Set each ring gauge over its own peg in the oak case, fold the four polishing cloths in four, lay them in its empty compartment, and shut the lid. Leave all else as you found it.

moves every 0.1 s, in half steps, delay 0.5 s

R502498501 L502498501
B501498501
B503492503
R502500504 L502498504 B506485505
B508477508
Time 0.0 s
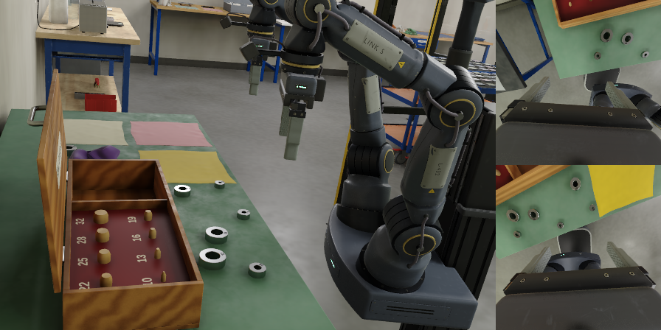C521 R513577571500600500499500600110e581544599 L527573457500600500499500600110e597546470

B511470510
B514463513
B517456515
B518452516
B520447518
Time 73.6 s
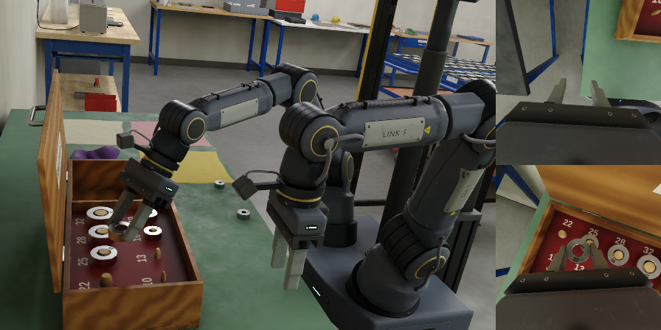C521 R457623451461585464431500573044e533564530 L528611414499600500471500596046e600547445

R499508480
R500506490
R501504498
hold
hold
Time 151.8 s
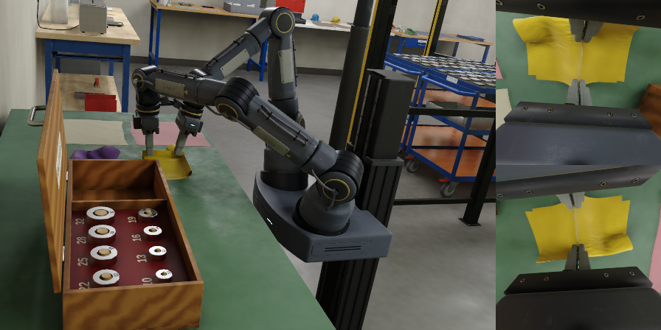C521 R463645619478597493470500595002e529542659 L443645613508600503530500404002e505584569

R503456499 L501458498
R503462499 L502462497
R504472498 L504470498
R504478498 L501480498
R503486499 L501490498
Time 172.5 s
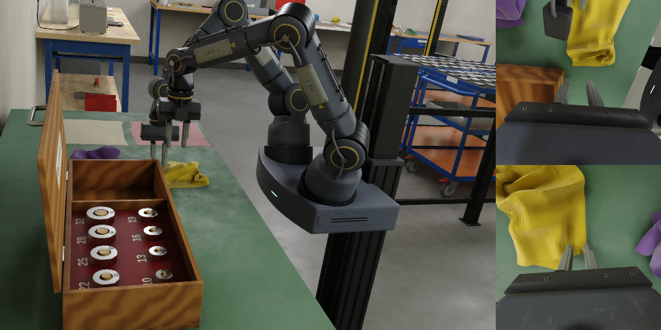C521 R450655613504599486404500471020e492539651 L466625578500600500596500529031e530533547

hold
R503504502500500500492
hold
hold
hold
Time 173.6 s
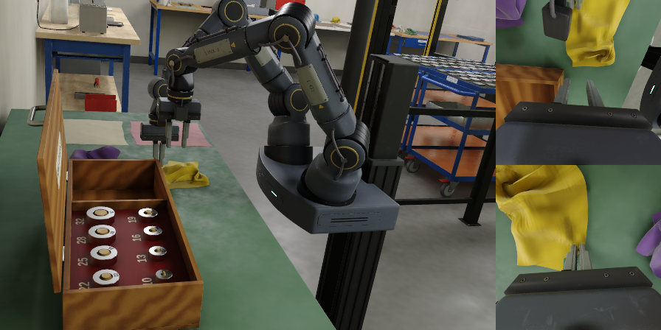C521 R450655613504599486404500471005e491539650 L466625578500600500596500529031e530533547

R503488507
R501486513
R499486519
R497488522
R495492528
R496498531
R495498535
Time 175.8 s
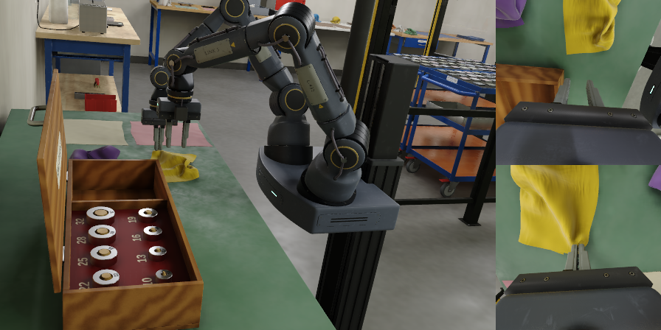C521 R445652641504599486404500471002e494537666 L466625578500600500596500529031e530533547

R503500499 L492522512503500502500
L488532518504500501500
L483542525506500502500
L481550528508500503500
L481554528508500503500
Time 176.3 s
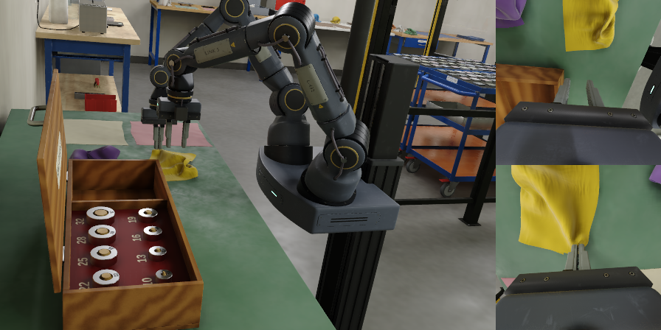C521 R445652642504599486404500471002e494538667 L466625578500600500596500529031e530533547

L480556525508500503500
L481554524505500503500
L486550520505500503500
L493544514
L497534505
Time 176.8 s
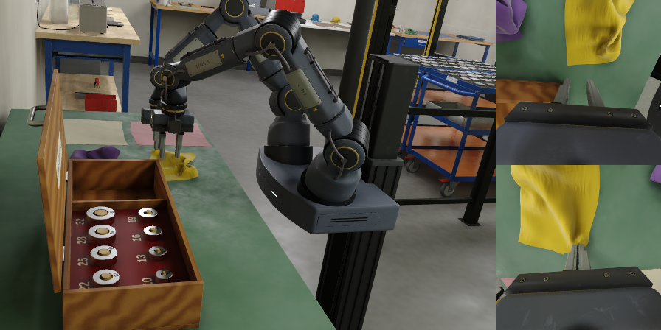C521 R445652642504599486404500471002e494538667 L462635584499600505596500529031e523538549

L499528502502500501500
L503518499
L503512499
L503508499
L501508498
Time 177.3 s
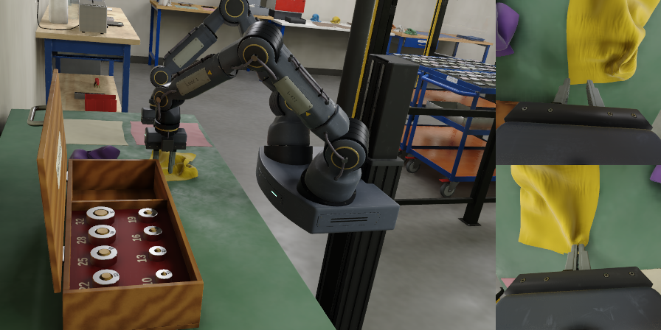C521 R445652642504599486404500471002e494538667 L457651590497600509596500529031e515546552

hold
L504504498500500500497
L504504498500500500496
L502504497500500500508
hold
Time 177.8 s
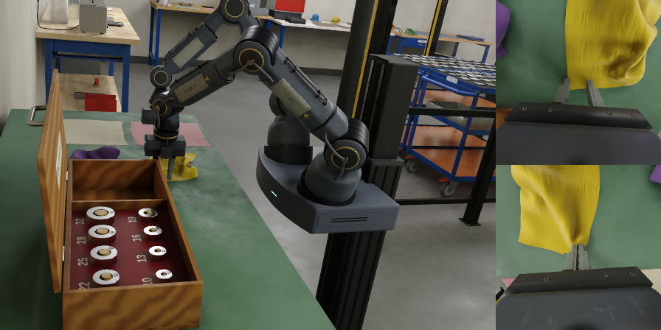C521 R445652642504599486404500471002e494538667 L457655590497599510596500529031e512549553

hold
hold
hold
L503504499
hold
hold
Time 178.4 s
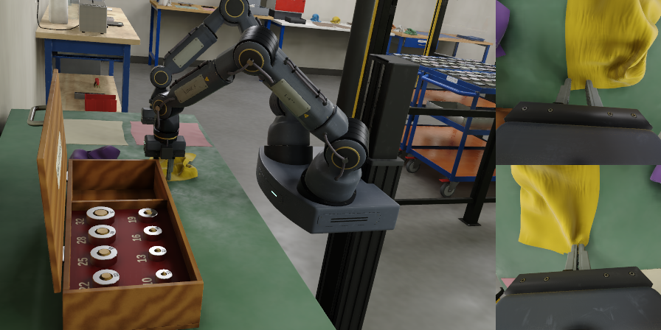C521 R445652642504599486404500471002e494538667 L457656590497599510596500529027e512549553

L503504499500500500492
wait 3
L504504498500500500494
hold
L504504498500500500492
hold
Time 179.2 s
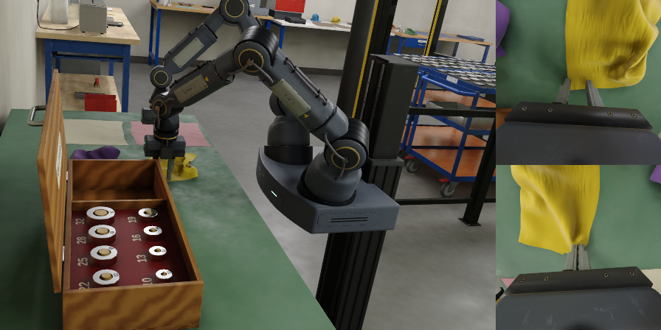C521 R445652642504599486404500471002e494538667 L456656590497599510596500529025e512549553

L503504499500500500497
hold
L503504499500500500507
hold
hold
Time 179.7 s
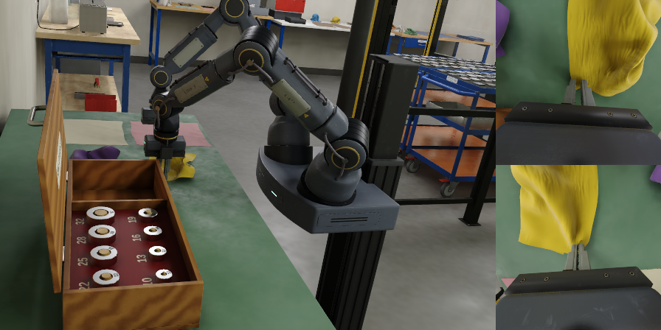C521 R445652642504599486404500471002e494538667 L457656590497599510596500529007e512549553

hold
L504504498500500500495
hold
hold
hold
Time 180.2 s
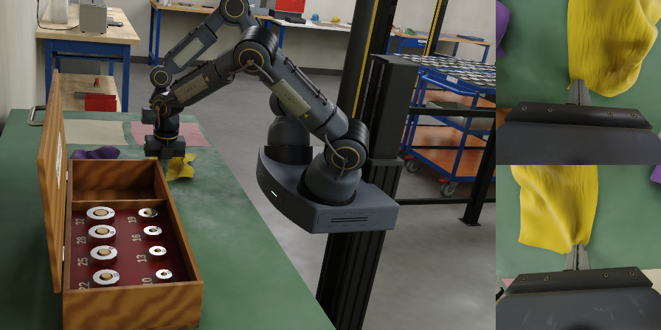C521 R445652642504599486404500471002e494538667 L457656590497599510596500529004e512549553

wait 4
L503498499
L503492499500500500512
L503482499
L503476499500500500532
L503480499
L501484498502500501529
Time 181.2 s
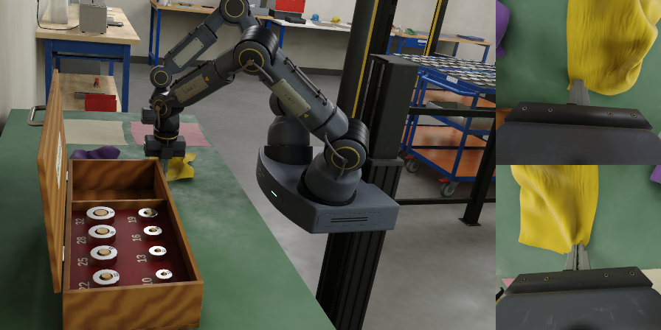C521 R445652642504599486404500471002e494538667 L457656590497599510596500529000e512549553

L501490498
L503496499500500500500
hold
hold
hold
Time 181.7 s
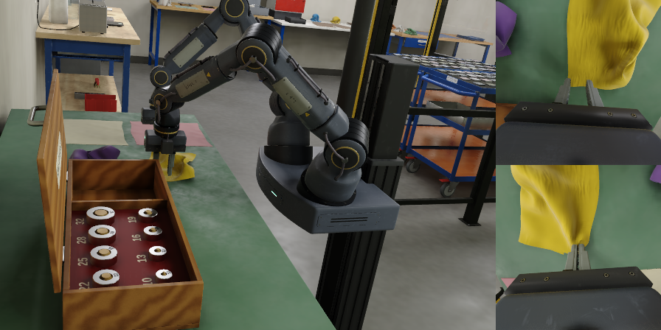C521 R445652642504599486404500471002e494538667 L457651590497599510596500529036e514547552

L505500503494500498500
L507502507488500497500
L509506511486500495500
L510512510488500497500
L507516505
L503516499
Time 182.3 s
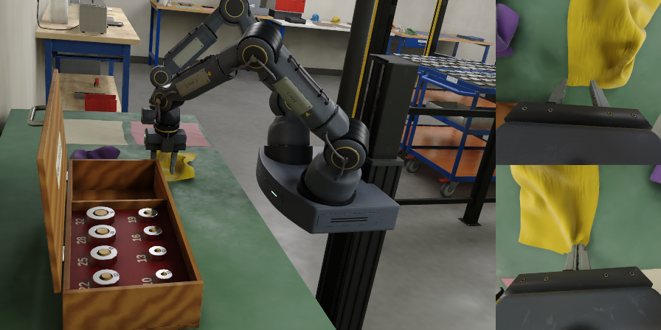C521 R445652642504599486404500471002e494538667 L457651590497599510596500529044e514547552

L501516498
L503512499500500500500
L503508499
hold
hold
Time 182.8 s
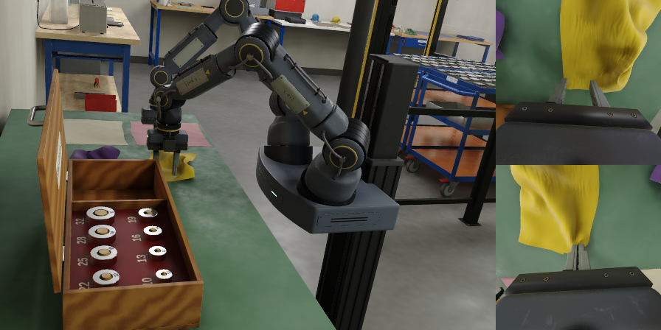C521 R445652642504599486404500471002e494538667 L458653593500600500596500529044e513548559

L503506499500500500493
hold
hold
L503506499500500500504
hold
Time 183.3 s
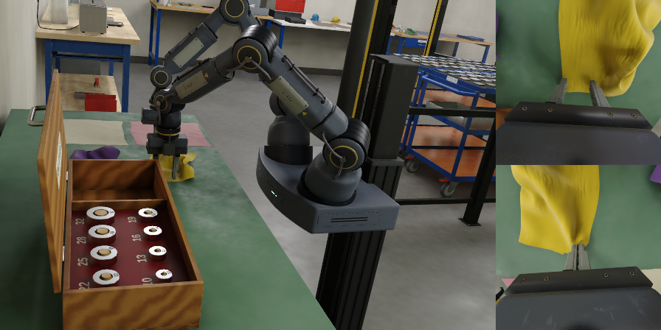C521 R445652642504599486404500471002e494538667 L458656593500600500596500529044e512550560

hold
L503506499500500500496
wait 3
L504506498500500500494
hold
L504506498500500500495
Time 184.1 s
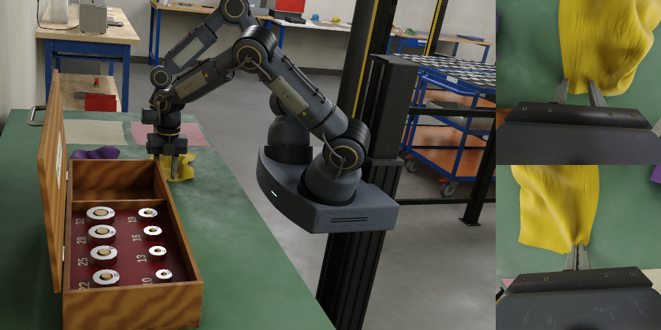C521 R445652642504599486404500471002e494538667 L458656593500600500596500529037e511550560

hold
L504506498500500500495
hold
L502506497500500500495
hold
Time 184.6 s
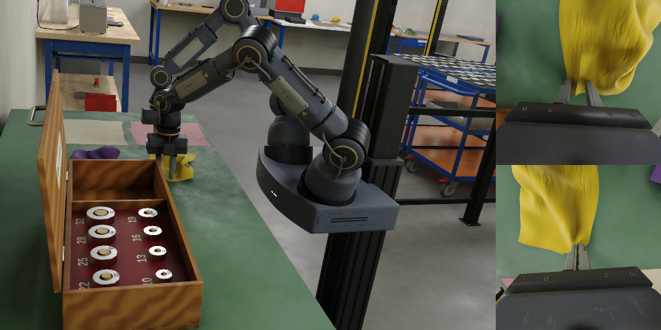C521 R445652642504599486404500471002e494538667 L458656593500600500596500530027e511550560

L504506498500500500493
hold
hold
hold
hold
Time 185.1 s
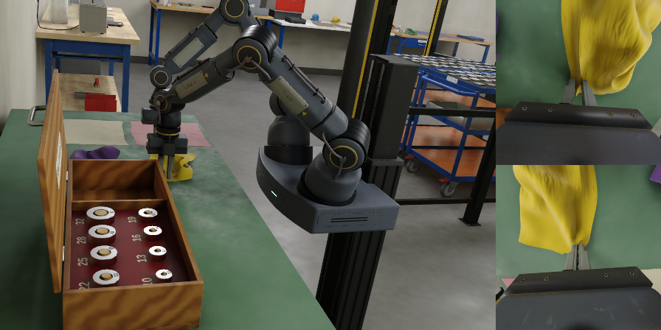C521 R445652642504599486404500471002e494538667 L458656593500600500595500530013e512550560

hold
hold
hold
hold
hold
L504506498501500498495
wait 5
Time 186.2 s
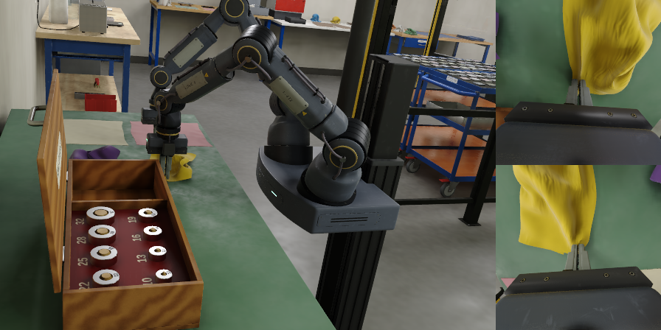C521 R445652642504599486404500471002e494538667 L458656593500600500595501530003e512550560

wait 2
R503488499 L504496498
R503480499 L504488498
R503472499502500501500 L503476499
R502466501 L502466501
R501460503503500502500e519484494 L502460501
R499456504504500501500 L501456503
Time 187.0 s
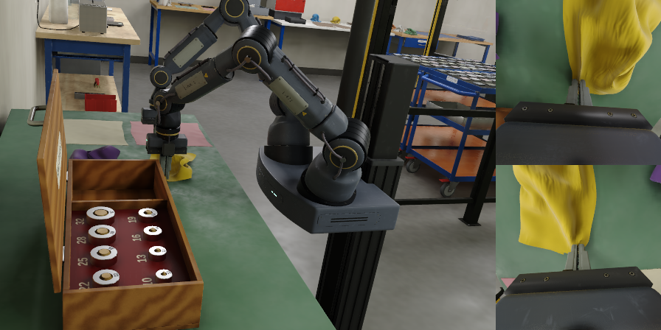C521 R445652642504599486404500471002e494538667 L458656593500600500595500530002e511550560

R501450506504502501500 L502450501
R503446507506502502500 L503448502
R506442509506500502500 L508442506
R514440512506500502500 L516440509
R521438515506500502500 L523438509
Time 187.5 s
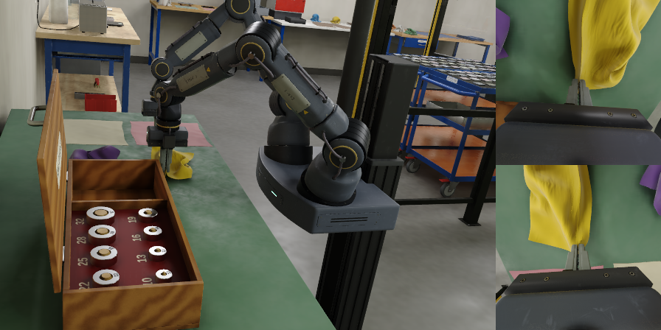C521 R445645643503599488404499471002e499534667 L458649593500600500595500530002e514547559

R526436515506500502500 L529436510
R530434516506500502500 L535436512
R536436518506500502500 L540438513
R541438518504500501500 L543438515
R544438518504500501500 L546440514
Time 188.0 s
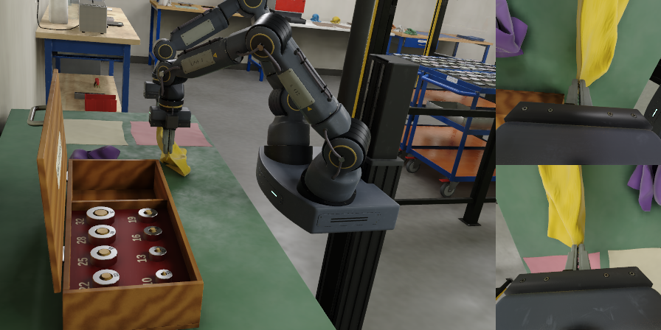C521 R446630645502600492404500471002e508529669 L459634594500600500595500530002e520541558

R546440517504500501500 L550442515
R549446517 L553448515
R549450517503500499500 L553452515
R552454516 L554454513
R553460515 L556458514
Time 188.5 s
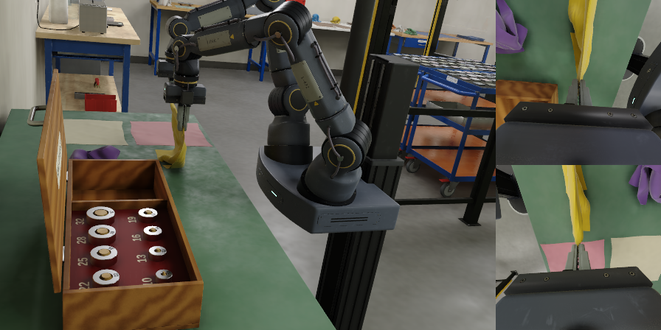C521 R454612650500600497404499471002e523524675 L469617598500600500595500530002e530532556

R553466515 L554466513
R549472514 L550474512
R545478512 L548478511
R543488512 L545486512
R541494511 L544496511
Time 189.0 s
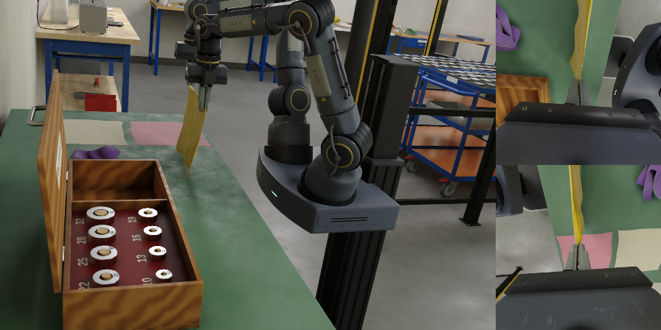C521 R466599654500600500404499471002e539523683 L481604602500600500595500530002e542526554

R535498509 L538500509
R529500508 L532500507
R523500506 L525498505
R519500504 L522498503
R513500502
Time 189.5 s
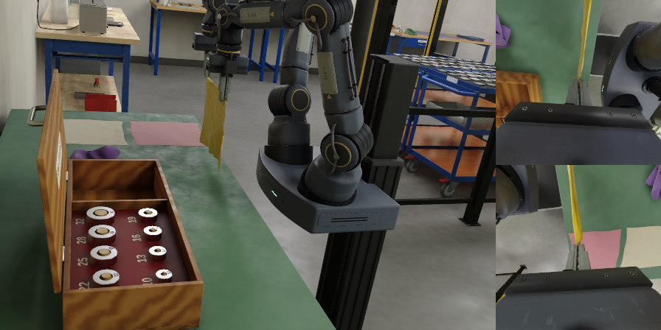C521 R480591659499600500404499471002e552525689 L496596607500600500595500530002e550522553

R504498501
L501500498
hold
hold
hold
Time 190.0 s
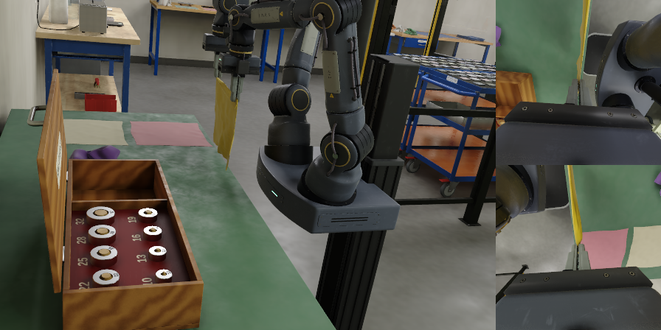C521 R487591661500600500404500471002e559527692 L503596609500600500595500530002e554521552

hold
hold
hold
hold
hold
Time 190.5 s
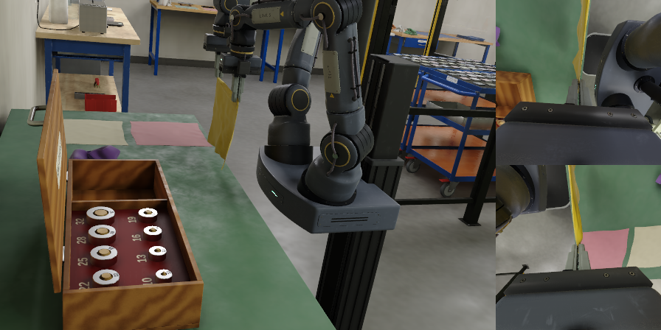C521 R488591661500600500404500471002e559528692 L504596609500600500595500530002e554521552

hold
hold
hold
hold
hold
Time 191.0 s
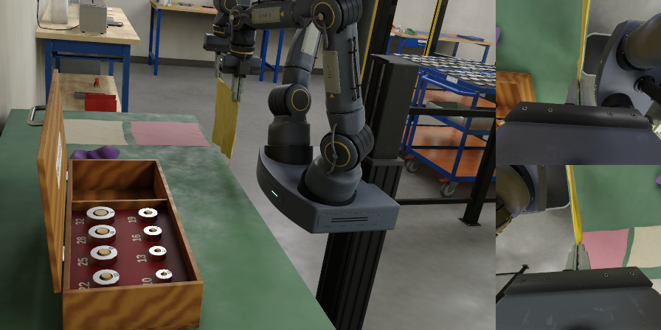C521 R488591661500600500404500471002e559528692 L504596609500600500595500530002e554521552

hold
hold
hold
hold
hold
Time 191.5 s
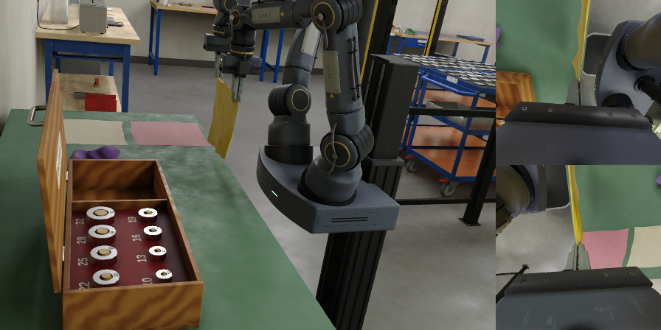C521 R488591661500600500404500471002e559528692 L504596609500600500595500530002e554521552

hold
hold
hold
hold
hold
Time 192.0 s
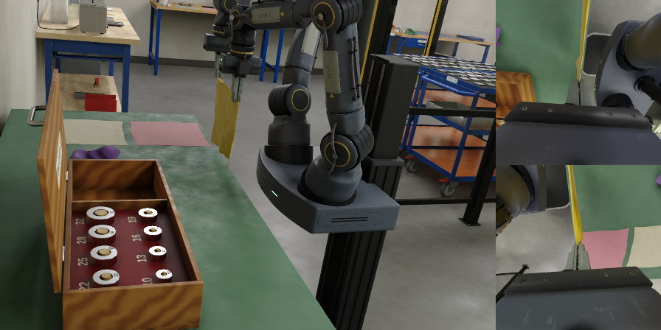C521 R488591661500600500404500471002e559528692 L504596609500600500595500530002e554521552

hold
hold
hold
hold
R503516499 L502514497
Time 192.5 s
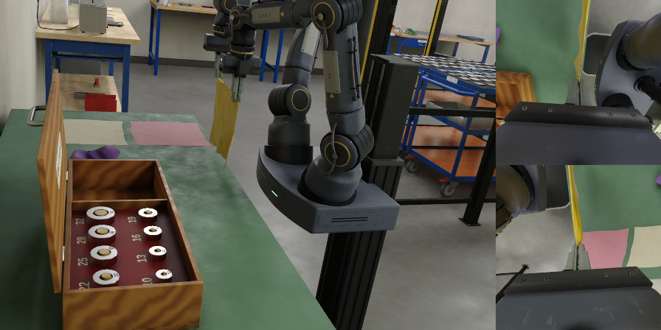C521 R488591661500600500404500471002e559528692 L504596609500600500595500530002e554521552

R501532498 L499530497
R486538495 L489536495
R472536491 L477534491e485504511
R468536490 L472534488
R468536490 L472534488
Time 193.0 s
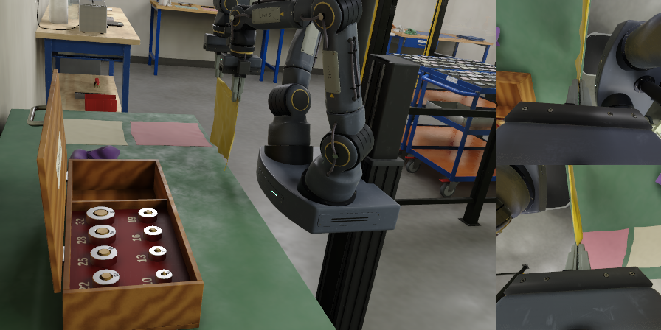C521 R488592661500600500404500471002e559528692 L504596609500600500595500530002e554521552

R468536490 L470534487
R468536490 L469534489
R468536490 L471534490
R466536489 L472534488
R469536489 L472534488
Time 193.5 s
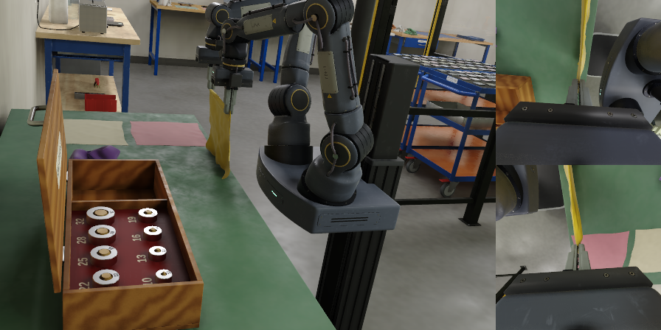C521 R482602659500600500404500471002e553525689 L498606608501600500595499530002e550522554

R469536489 L470534487
R468534490 L472534488
R468534490 L471534490
R468534490 L471532490
R468536490 L470534487
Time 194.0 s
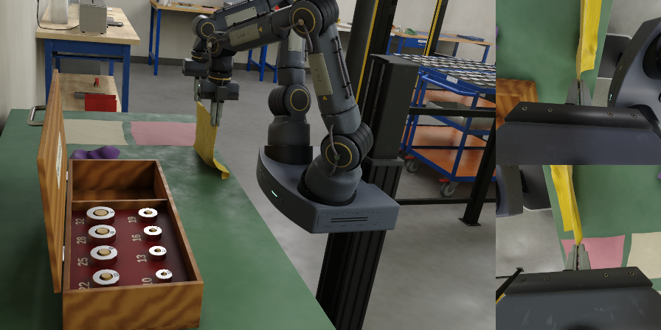C521 R473612657500600500404500471002e540523683 L490615605501600500596499530002e543525556

R468536490 L470534487
R468536490 L472534488
R468534490 L472534488
R469534489 L470532487
R469536489 L470532487
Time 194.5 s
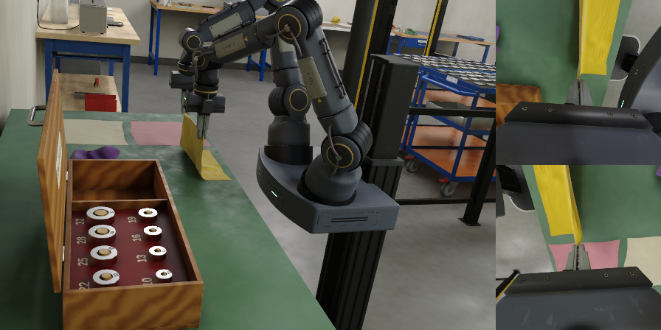C521 R463623653500600500404500471002e527523677 L481626602501600500596499530002e534530558

R466536489e453518473 L472534488
R466536489 L471534490
R466534489 L470534487
R468534490 L470534487
R468536490 L470534487
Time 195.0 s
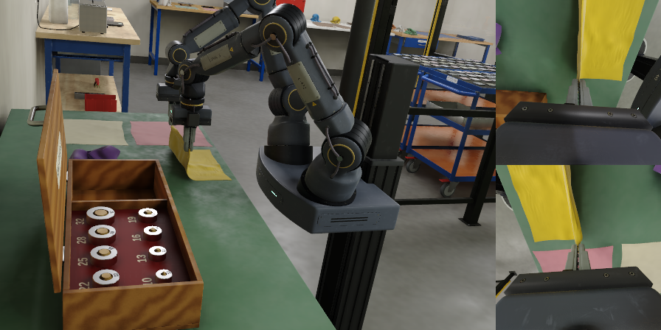C521 R453634650500600500404500471002e513527671 L472636599501600500595499530002e526535559

R468536490 L470534487
R466534489 L472534488
R465534491 L470534487
R468532490 L470530487
R468520490 L470520487
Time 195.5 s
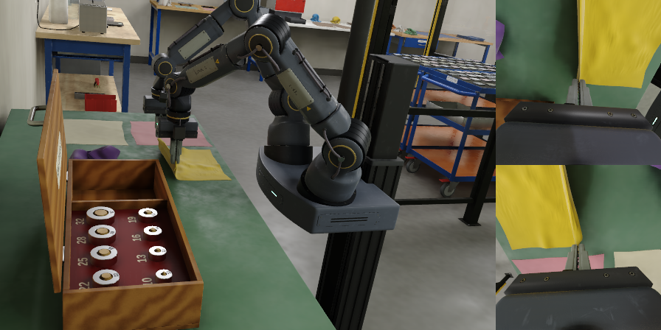C521 R444645647500600500404500471002e501532665 L464645597501600500596499530002e518542560

R468504490 L474506489
R480498494 L484500491
hold
hold
hold
